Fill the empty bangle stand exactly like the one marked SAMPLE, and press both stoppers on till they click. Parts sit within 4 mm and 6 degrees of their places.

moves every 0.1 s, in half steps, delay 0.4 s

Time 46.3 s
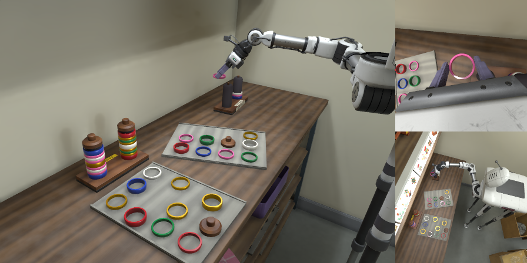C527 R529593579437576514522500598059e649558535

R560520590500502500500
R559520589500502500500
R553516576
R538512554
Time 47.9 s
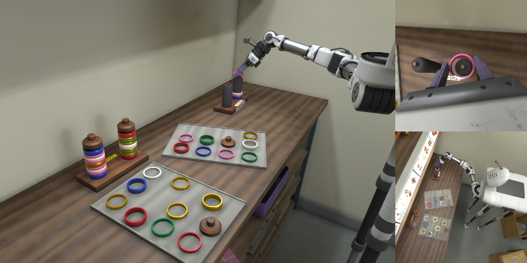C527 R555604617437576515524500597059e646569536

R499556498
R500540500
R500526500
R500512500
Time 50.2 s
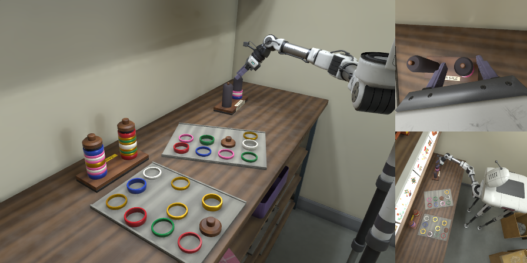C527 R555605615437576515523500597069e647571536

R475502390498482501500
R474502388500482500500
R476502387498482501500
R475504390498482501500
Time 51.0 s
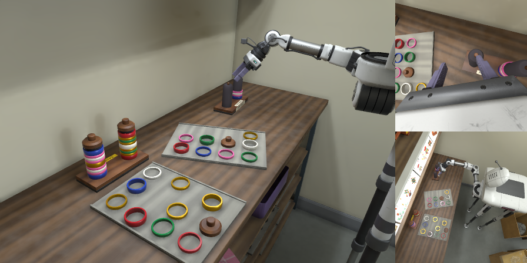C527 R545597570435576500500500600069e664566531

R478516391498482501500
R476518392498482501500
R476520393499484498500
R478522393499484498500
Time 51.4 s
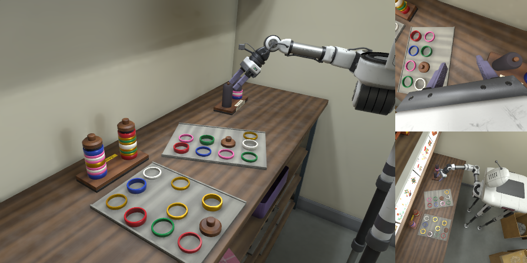C527 R540599549436576494489499599069e665566531

R478522393500482500500
R478522393498482501500
R478520393498484501500
R478522393500484500500
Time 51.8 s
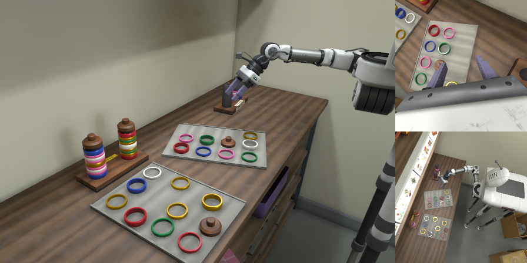C527 R536603526438577486477500597069e663566531

R478522393500484500500
R479522395500484500500
R479522395500484500500
R478522393500484500500
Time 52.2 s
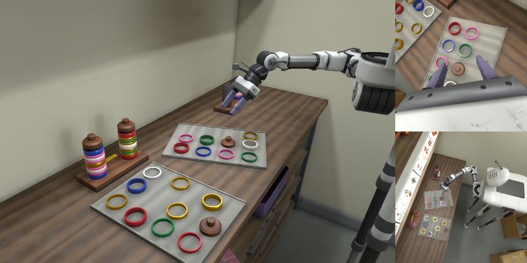C527 R531608503440577478465500594069e656567534

R478522393500482500500
R479520395498482501500
R479522395498484501500
R479522395500484500500
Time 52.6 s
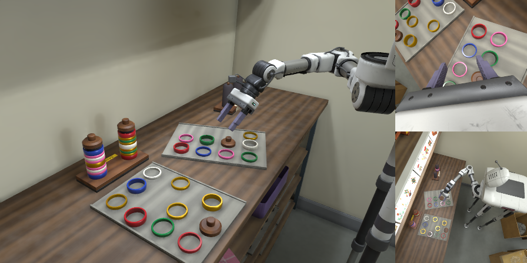C527 R526612480443577471454500589069e643566537

R479522395500484500500
R479522395500484500500
R479522395500484500500
R481522394500484500500
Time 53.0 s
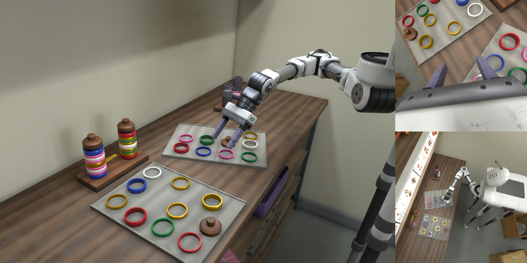C527 R521618454448577463442500581069e618569537

R480522396500484500500
R480520398500484500500
R484516412501486502500
R488512436499490503500e445506463
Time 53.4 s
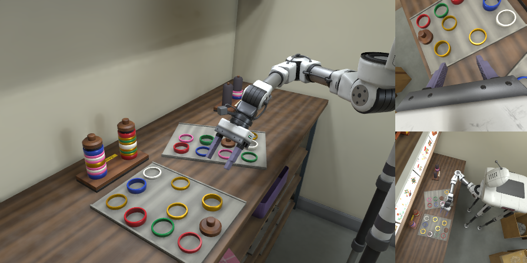C527 R516623431453577457433500574069e596574531

R493508464e471502479
R497502486500498500500e488502492
hold
hold
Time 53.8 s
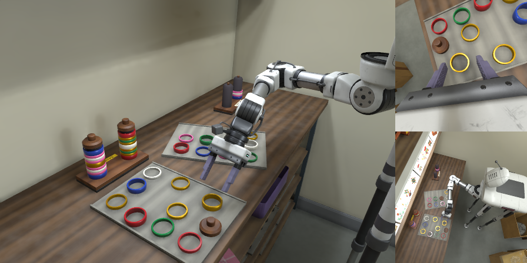C527 R513626413457577453426500567069e581577523

hold
R500516500
R499534498
R499542498
R500540500
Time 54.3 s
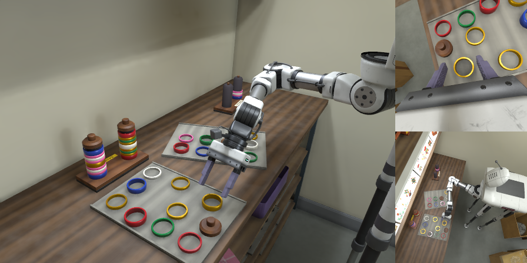C527 R512627410457577452425500566069e577577520

R500532500
R500522500
R500510500
hold
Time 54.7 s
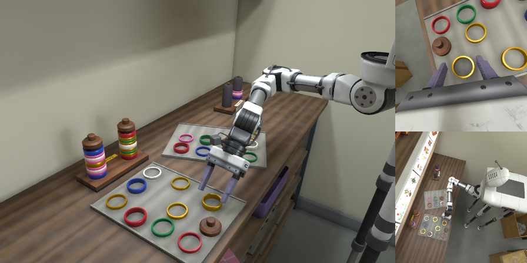C527 R512633410457577452425500566069e578581519

hold
R500500500500500500486
hold
hold
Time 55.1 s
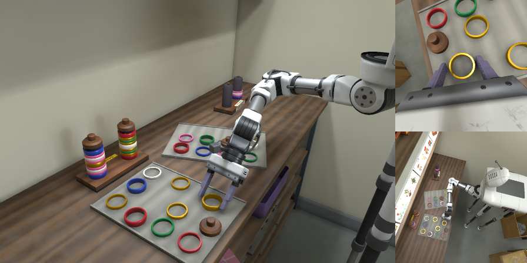C527 R512637410457577452425500566069e578584519

hold
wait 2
R500496500
R500474500500500500495
R500448506
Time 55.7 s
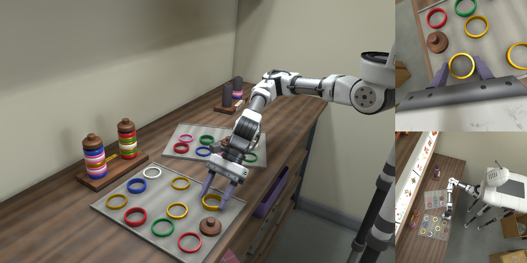C527 R512638410457577452425500566059e578584519

R506436538500506500500
R513438572500512500500
R519452594500514500500e583458554
R521468605500516500500
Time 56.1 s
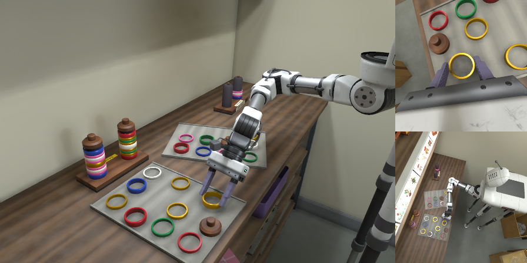C527 R512634410457577452425500566059e578583519

R521478610500516500500
R522480609500516500500
R522480609500518500500
R522480609499518498500
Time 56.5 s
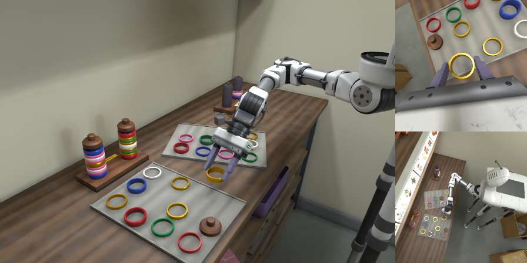C527 R515622426453577456431499572059e589574527

R521480610499516498500
R521480612500516500500
R521480612500516500500
R521480612500518500500
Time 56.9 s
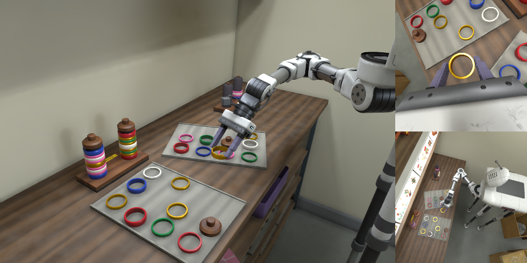C527 R521617453447576463442500582059e618569537

R522482609500518500500
R522480609502516499500
R521480612502516499500
R521480612500518500500
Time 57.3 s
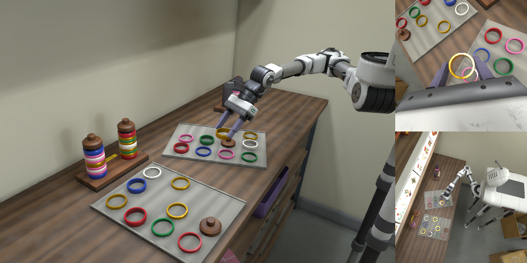C527 R525613474444576468451500587059e635567538

R523480611500518500500
R523480611500516500500
R523482611500516500500
R523482611500518500500
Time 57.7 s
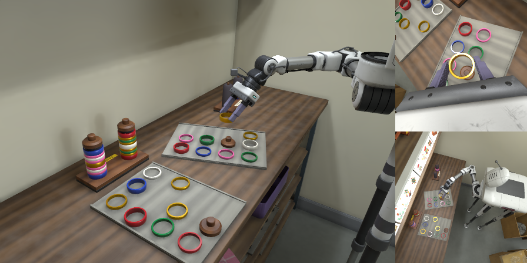C527 R530608501440576477464500593059e654566534

R523480611502518499500
R523480611502518499500
R523482611500518500500
R523482611500518500500
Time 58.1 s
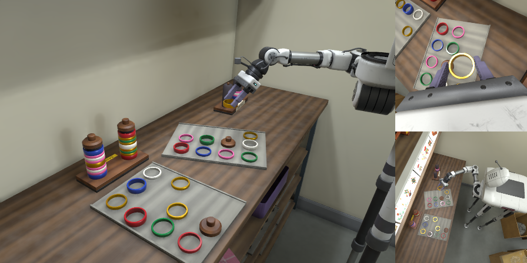C527 R536604525437576484476500597059e663566532

R524484613500516500500
R524488613500516500500
R524492613502518499500
R524494613502518499500
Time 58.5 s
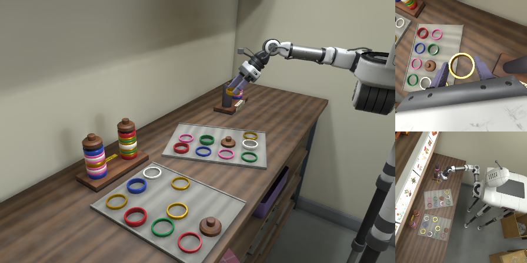C527 R541600549436577493489500599059e665566530

R524498613502518499500
R524502613500518500500
R524502613502518499500
R524504613502518499500
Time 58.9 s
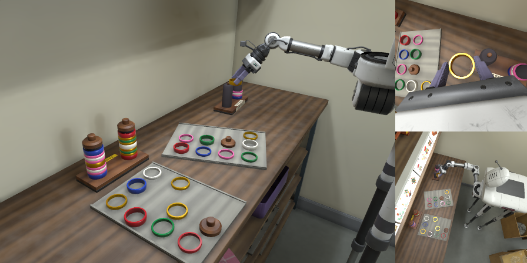C527 R545598571436577499500500600059e664566531

R523504611502518499500
R523506605502518499500
R516504582502514499500
R511502556503508501500
